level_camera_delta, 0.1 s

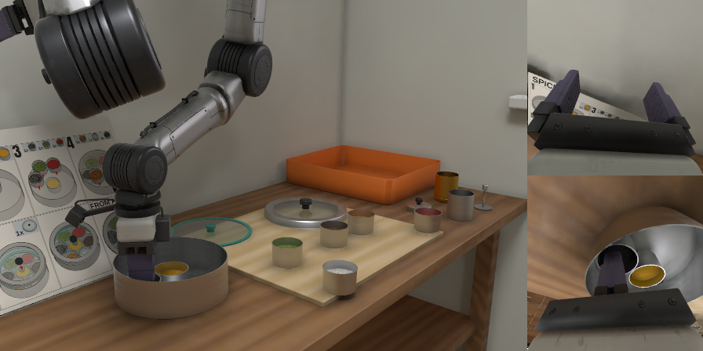R -194 372 813, 0 100 0, -10 0 100, 0. L -389 -11 932, -84 27 47, 46 -12 88, 94. Base. Camera 429, 0 25 97, 100 0 0

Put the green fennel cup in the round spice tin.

R501475501500500501501 L500500500 B500500500
